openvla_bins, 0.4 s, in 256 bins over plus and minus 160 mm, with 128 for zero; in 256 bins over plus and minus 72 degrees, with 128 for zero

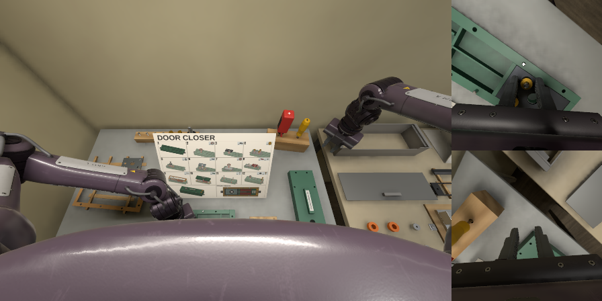R 418 -15 729, 0 49 87, 71 62 -35, 26. L -151 289 675, 10 64 76, -86 44 -25, 28. Base. Head 0 60. Camera 769, 0 -50 -87

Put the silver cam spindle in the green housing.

128 128 128 128 128 128 60 128 125 122 128 128 128 60 128 128 128 128 128
